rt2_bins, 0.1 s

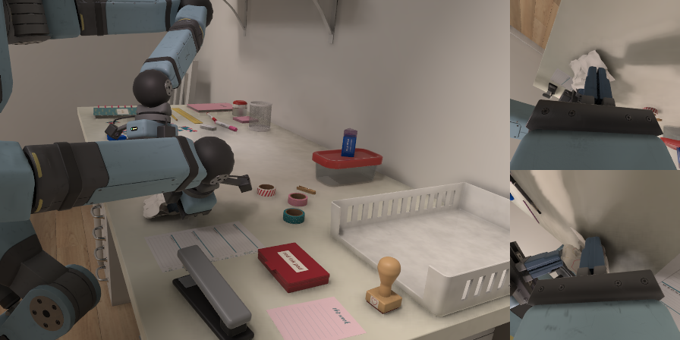R 532 160 16, -57 40 -72, 59 -42 -69, 0. L 461 184 60, 19 -31 -93, 25 93 -26, 1. Camera 905 -485 341, -31 90 -32, 94 34 6

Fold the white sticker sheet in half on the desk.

0 128 128 128 128 128 128 254 130 130 127 119 136 125 255
